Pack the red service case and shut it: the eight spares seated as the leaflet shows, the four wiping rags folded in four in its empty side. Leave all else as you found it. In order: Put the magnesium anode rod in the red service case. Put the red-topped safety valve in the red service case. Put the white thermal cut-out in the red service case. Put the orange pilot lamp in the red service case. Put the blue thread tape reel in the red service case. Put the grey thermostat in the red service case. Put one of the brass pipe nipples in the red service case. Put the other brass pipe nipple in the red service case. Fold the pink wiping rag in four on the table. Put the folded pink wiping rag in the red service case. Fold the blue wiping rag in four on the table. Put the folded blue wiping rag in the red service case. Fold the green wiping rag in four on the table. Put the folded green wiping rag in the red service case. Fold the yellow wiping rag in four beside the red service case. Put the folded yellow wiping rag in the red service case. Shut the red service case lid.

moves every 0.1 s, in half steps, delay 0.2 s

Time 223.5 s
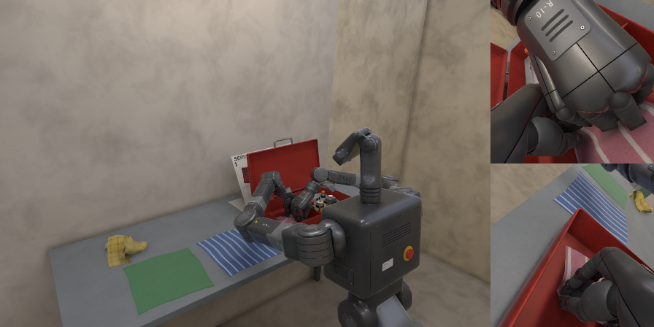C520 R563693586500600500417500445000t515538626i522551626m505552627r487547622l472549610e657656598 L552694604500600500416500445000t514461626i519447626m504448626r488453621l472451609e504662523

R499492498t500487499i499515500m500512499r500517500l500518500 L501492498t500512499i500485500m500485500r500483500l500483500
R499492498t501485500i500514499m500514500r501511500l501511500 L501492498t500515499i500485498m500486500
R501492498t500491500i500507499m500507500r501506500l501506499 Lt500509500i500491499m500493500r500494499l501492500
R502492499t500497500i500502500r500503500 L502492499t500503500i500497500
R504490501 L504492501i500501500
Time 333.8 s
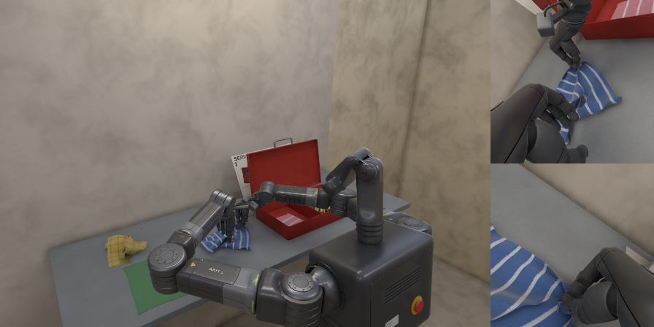C520 R493693580481598493433492574000t509540624i518543623m504553628r487547622l472549609e594648542 L485673524500600500499500400034t515478624i521429625m504429626r487428621l472426609e452636428

R503462489 L494490485505494488500
R503440482498500499500 L487488477509490481500m500496500
R502432479 L484488473510488478500t500502500i500499500
R502424479495500497500 L480488473512488476500
R504426478 L482488474512488476500
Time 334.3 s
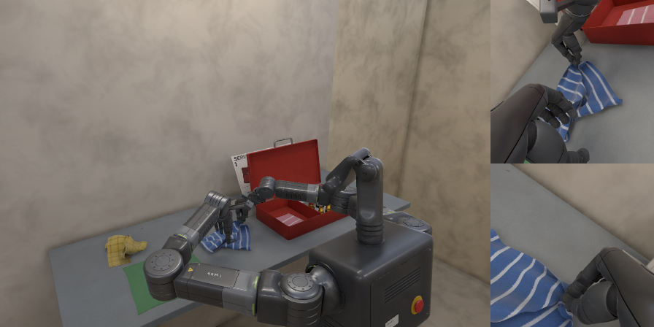C520 R493686578482598492433494574000t509540624i518543623m504553628r487547622l472549609e595646542 L483672521509599504503504400044t515482624i521423625m504423625r487423621l472421609e450638424

R505428476498498499500e500458500 L484488473512488476500
R509428474499498498500 L483488472510488476500
R512430471501496498500 L483486472510488476500
R515432466504494499500 L483488472510486476500
R518434463506494498500 L484488473512486476500
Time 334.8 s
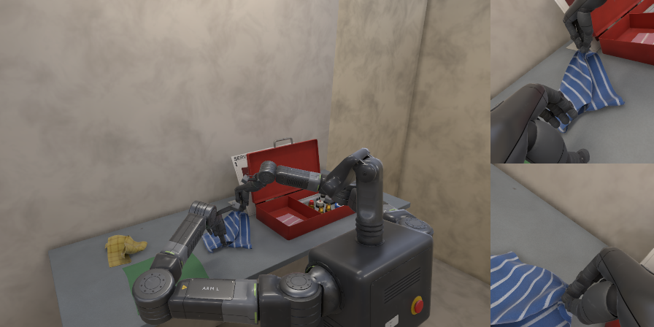C520 R494668572483598490433496574000t509540624i518543623m504553628r487547622l472549609e595636542 L479669515528595516515512402044t515483624i521423625m504423625r487423621l472421609e448642410

R520434463506494500500 L484488473512488476500
R520436463506494500500 L487490477512488476500
R518436463506494498500 L491490478510488476500
R518434463506494498500e509460495 L497492482509490474500
R518432463508494498500 L500492485507492473500
